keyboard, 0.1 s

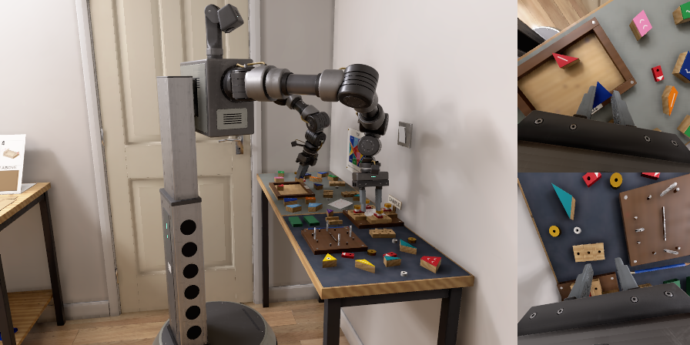R 373 432 1278, 2 98 -18, -99 -1 -14, 41. L 195 458 1846, -29 93 24, 62 0 78, 29. Base. Camera 527, 0 23 97, 100 1 0

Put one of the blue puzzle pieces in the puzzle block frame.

R> d11 f3 s21 k2 q2 L> x6
